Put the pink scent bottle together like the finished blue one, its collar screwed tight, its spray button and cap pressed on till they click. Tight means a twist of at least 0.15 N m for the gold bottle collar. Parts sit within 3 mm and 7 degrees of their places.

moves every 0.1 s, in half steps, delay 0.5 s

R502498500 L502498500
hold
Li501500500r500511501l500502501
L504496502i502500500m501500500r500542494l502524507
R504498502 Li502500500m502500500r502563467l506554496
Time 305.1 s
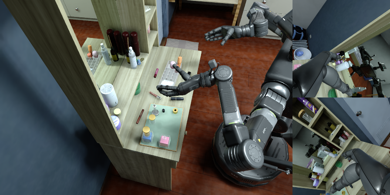C556 R568707474418514445449523583096t515488623i521606624m504606625r487607622l472604602e645724546 L505688401423511563559476577096t515512623i521394624m504394625r487393622l472396602e565695317

Lr503549448l507560468
Ll505537455
Ll501510466
hold
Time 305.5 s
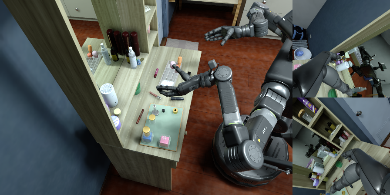C556 R568707474418515445449523583096t515488623i521606624m504606625r487607622l472604602e645724546 L505689400423511563559476577096t515512623i522395624m504394625r487412622l472403606e565695317

Lr500500498l500498495
Rm500498500 Lr500499496l501499497
Ri498500500m500481499r500489501l500498501
Ri496500500m500456485r500458494l502476507 Lr500500498l500500499
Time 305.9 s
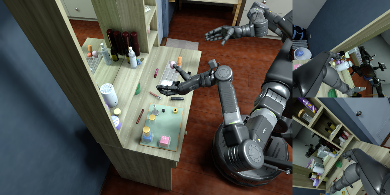C556 R568707474418515445449523583096t515488623i521606624m504606625r487607622l472604602e645724546 L505689401423511563559476577096t515512623i523394624m506394625r490460572l479463569e565695317

Ri495500500m502446462r502437467l506446496 Lr500500499
Rm502461457r503451448l507440468
Ri498500500m502484470r502479458l505463455
Rl501490466
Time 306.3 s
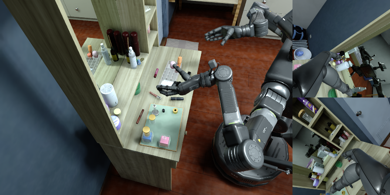C556 R568707474418515445449523583096t515488623i521606624m504600625r487604622l472604603e645724546 L505688401423511563559476577096t515512623i523394624m506394625r490460567l479461560e565695317

Rm500499494
Rm500500496r500500498l500502495
Rr500500498l500501497 B500502504
Rr500500498l501500498 B501507513
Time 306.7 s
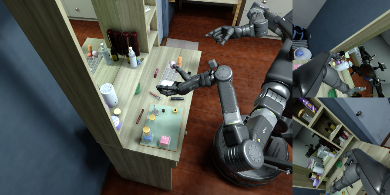C556 R568707474418515445449523583071t515488623i516604624m506544581r490540574l479538576e645724546 L505689400423511563559476577096t515512623i523394624m506394625r490460566l479461560e565695317

Rr500500498 B502515527
B502523540
B502529551
Rr500501499 B502534560
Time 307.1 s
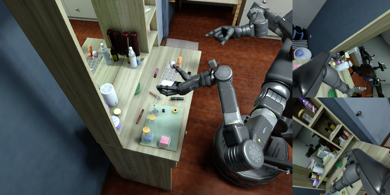C556 R567707473418514445449523583072t515488623i515606624m506544575r490539569l478539561e644724545 L505688400423511562559476577096t515512623i523394624m506394625r490460566l479461560e566695316

B502538568
B503541574
B503541575
B502542576
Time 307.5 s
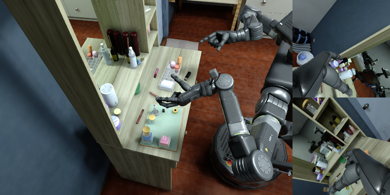C556 R556707457424514436440523576072t515488623i515606624m506544575r490539567l479539560e624724536 L502688377416511553550476583096t515512623i523394624m506394625r490460566l479461560e571695300

B502541573
B502538567
B502533560
B502528551
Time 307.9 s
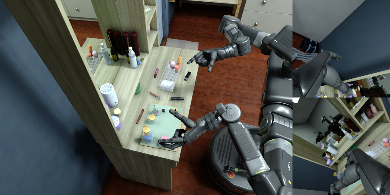C556 R539707420440515422425523562072t515488623i515606624m506544575r490540567l479539560e589724513 L504689331407511534531476592096t515512623i523394624m506394625r490460566l479461560e588695271

B502521539
B502515526
B501507513
hold
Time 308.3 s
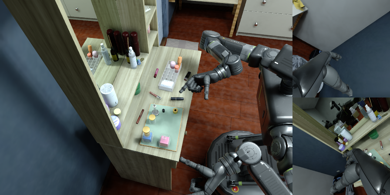C556 R531707383457515411414523545072t515488623i515606624m506544575r490540567l479539560e561724484 L515689288402511515512476596096t515512623i523394624m506394625r490460566l479461560e610695247

hold
hold
hold
hold
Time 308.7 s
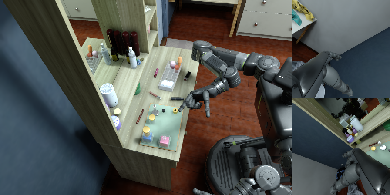C556 R530707367465515408410523538072t515488623i515606624m506544575r490540567l479539560e552725471 L522689271401511506504476597096t515512623i523394624m506394625r490460566l479461560e620694238

hold
hold
hold
hold
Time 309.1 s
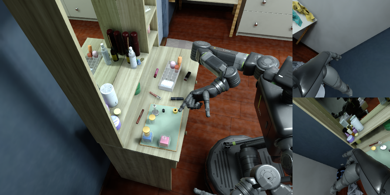C556 R530707368465514408410523538072t515488623i515606624m506544575r490540567l479539560e552724471 L522688272401511506503476597096t515512623i523394624m506394625r490460566l479461560e620694238

hold
R494500510504500500500t500504501i500497501 L489510512498512500500t500496501i500507501m500504500
R489504522508500498500t500509502i500491502 L477524525496524498500t500491501i500512501m500509500
R479510535512500498500t500511501i500489501 L467538535494532496500t500489501i500514500m500512500
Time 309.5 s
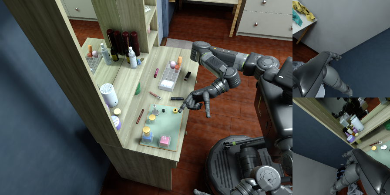C556 R530707368465515408410523538072t515488623i515606624m506544575r490540567l479539560e551724471 L522688272401511506503476597096t515512623i523394624m506394625r490460566l479461560e620695238

R474514543514500497500t500513500i500488500 L466544541494536496500t500488500i501505500m500512500
R470520551518500495500t500510500i500489500 L466550547494538498500t500495500i501503500m500505500
R468524557522502495500t500511500i500488500 L470552551494540500500i500502500m501500500
R466528559524502495500t500512500i500487500 L472558557492540500500t500495500i500505500m500502500r500500499l500500499
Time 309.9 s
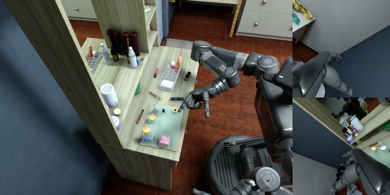C556 R529708369465517408411523539065t515492624i515601625m506544575r490540567l479539560e553724473 L519691274402512514511477597092t515508624i523402625m506398625r490460566l479461560e619699237

R466530559524500495500t500511500i500488500 L476560561492540500500t500498500i500501500r499500500l501500500
R466532559522500495500t500510500i500488500 L479560563492540498500t500495500i500501500r500500499
R468534559522500495500t500509500i500495500 L479560563492538500500t500501500i500498500r500500501e488544508
R468534557524502493500t500504500 L479560565492538500500e484540509
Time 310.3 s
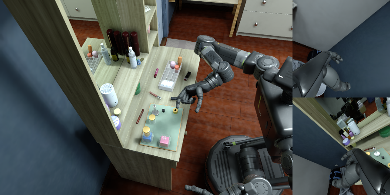C556 R523713379465530411411520542043t515507625i515585626m506544575r490540567l479539560e560723483 L512702284409515539536481591075t515498624i524410625m506408625r490460566l479461560e615716235

R468536555524502493500t500506498i500491498m500500499r500500499l500501499 L479562565492540500500i500499500
R468536553524500495500t500501500i500498500m500499500l500501500 L479562563492540500500
R468540553524500495500t500504499i500497499m500499500 L479566563492540502500r500500499
R468538553522502495500t501513498i501490498m500500498r500500498l500500498 L479566565492538502500
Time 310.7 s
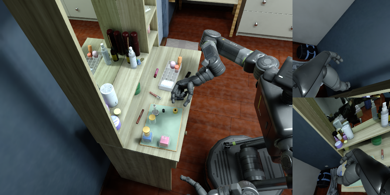C556 R516720391466545417412516545022t515520625i516571626m506544574r490540567l479539560e569723491 L508715297423518562560486579068t515494624i524412625m506410625r490460566l479461560e613729237

R468540551522502495500t500501500i500499500m500501500r500501500l500499500 L481568565492538502500
R468542549524500495500t500506499i500494499m500501499r500500499l500500499 L481570567494540502500
R468544549524500495500t499493501i499507501m500500501r500500501l500500501 L483572567494540502500
R468546547524502495500i499506501m500500501 L483572567492538504500
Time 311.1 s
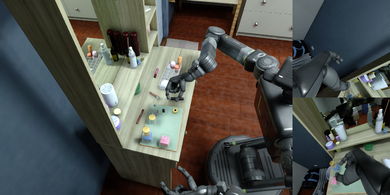C556 R509729403468560426413512548016t515524624i516568625m506543574r490540566l479540560e574723496 L504728311443521580580490559071t515496624i524410625m506410625r490460566l479461560e608737239

R468544545522502495500 L483572567492538504500
R471542535520500495500 L485566563492536502500
R475538529518500497500 L486556553492530502500
R479536521516500497500e490500494 L486554549492528502500e455536536
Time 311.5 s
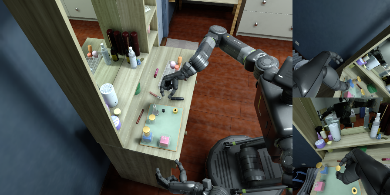C556 R502738413471572437413508549008t515530623i516563624m506544573r490540565l478539559e576723497 L501743326467525591593494535071t515496624i524410625m506410625r490460566l479461560e600744243

R481536515516502497500 L486558555492532502500e458572556
R480532509514502497500 L488558555494532502500e461576564
R486526501510500498500 L490546548494528504500e464556558
R492518496506500500500 L493532532494520504500e474532541
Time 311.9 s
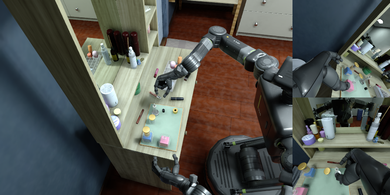C556 R495748422473581448414503551017t515525624i515569625m506544574r490540566l478539559e576725497 L498757339490529595599498511071t515496624i524410625m506410625r490460566l479461560e588744247

L499514516e485514521
R502500498 Le494504506
L502498500500500500500
hold
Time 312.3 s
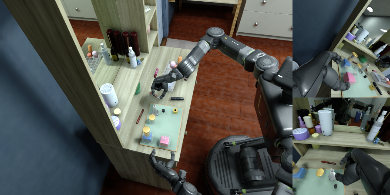C556 R491755424475586456414501551017t515524624i515569625m506544574r490540566l478539559e573725495 L496769350510533594599499489071t515496624i524410625m506410625r490460566l479461560e580758258

hold
hold
hold
hold
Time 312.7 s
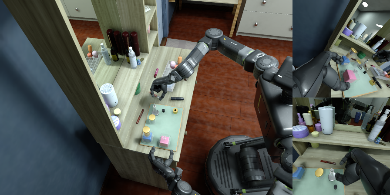C556 R491757423474587458414500551017t515524624i515569625m506544574r490540566l478539559e572726494 L496771352514534593599500485071t515496624i524410625m506410625r490460566l479461560e579759261

R504496500 L504496500
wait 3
R496506492 L505504518
R491518484 L507510536
R489526478 L510514550500502500500
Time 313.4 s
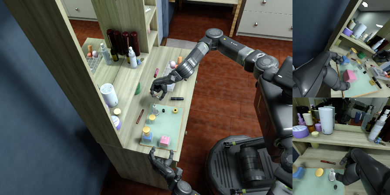C556 R491756423474587457414500551017t515524624i515569625m506544574r490540566l478539559e573726494 L496771352514534593599500485071t515496624i524410625m506410625r490460566l479461560e579759261

R491526478 L508516550
R491524480 L508514548
R493520484t500502500i500498500 L508512538t500497500i500503500m500503500
R496514488t500504500i500496500 L507506528t500491500i500509500m500508500
R498508492i500496500 L507504520t500488500i500512500m500512500
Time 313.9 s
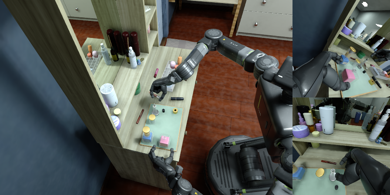C556 R490759421475587458414500551017t515524624i515569625m506544574r490540566l478539559e570727492 L497773357514534593599500485071t515496624i524410625m506410625r490460566l479461560e577761263

R500504496t500504500i500496500 L504502512t500494500i500507500m500508500
R500500498t500503500i500496500 Lt500496500i500502500m500502500l500500499
Rt500503500i500496500 Lt500492499i499502500m500502499r500500497l500500498
Rt500503500i500495500 L502498500t500489499i499504500m500503499l500500497
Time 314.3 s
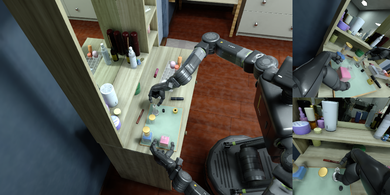C556 R488764418475587457414500551015t515525624i515568625m506544574r490540566l478539559e568730490 L498776366515534593599500484067t515494624i524412625m506412625r490460566l479461560e575762267

Rt500503500i500495500 Lm500504499r500500497
Rt500503500i501495500 Lt501489499i500506499m500507499r500500497l501500497
Rt500503500i501495500 Lt501488499i500507499r500500497
Rt500504500i501495500 Lr500500497l501499498
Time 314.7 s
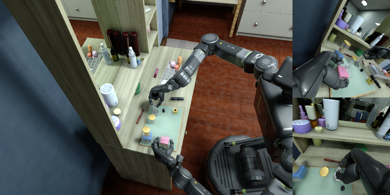C556 R487765417474587458414500551008t515530624i515563625m506544574r490540566l478539559e567730489 L498777368515534593599500484051t515486624i524421625m506420625r490460566l479461559e574762267

Rt500503499i500496498 Lr500500497l500500498
R502490500t501507498i501493497m500500498r500500498l501500498 Ll500500498
R502478500t501511496i502490495m500500497r500500497
R502458500m500500497r500500497l501500497 Lr500499498l500499498
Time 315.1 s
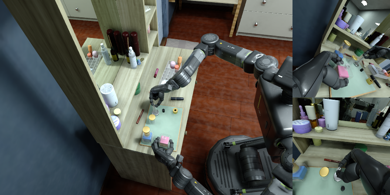C556 R487765417474587457414500551002t515533624i516557626m506544574r490540566l478539559e567730489 L498777368515534593599500484048t515485624i523422625m506421625r490460562l479461556e574762267

R502442500t501511497i502490497m500500497r500500497
R504432494m500500497r500500497l501500498
R507424480500498500500m500500497r500500497l500500498 Li500505499r499498499l500499499
R512432455500494500500
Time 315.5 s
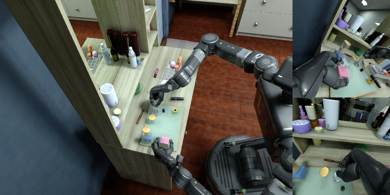C556 R487764417474587457414500551001t515534624i516555625m506544573r490540565l479539558e567729489 L498777368515534593599500484048t515485625i524423625m506422625r490460558l479460553e574762267

R519456427500492500500m500500497r500501497l500500498
R524478405500490500500t501509497i500491496m500500497l500501498
R526492399500490500500t501505498i500495498m500500497
R526498399500488500500t501504499i500496499r499502499l500501499
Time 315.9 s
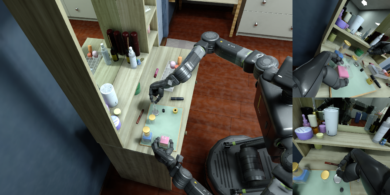C556 R487753416474587457414500551000t515535624i517556626m506544569r490540561l479539555e565724488 L498777368515534593599500484048t515485625i524423625m506422625r491459557l479459551e574762267

R526502399500488500500m500500501r499501500l500501500
R524504405500490500500r500501501l500500501
R522508411500490500500
R519508427500492500500
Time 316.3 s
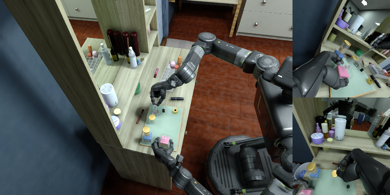C556 R491745403476587456412500547000t515535624i517555625m506544566r490541558l479540553e559722482 L498777368515534593599500484048t515485625i524422625m506422625r490458556l478459551e574762267

R516508447
R511506470498498500500
R506502488
hold
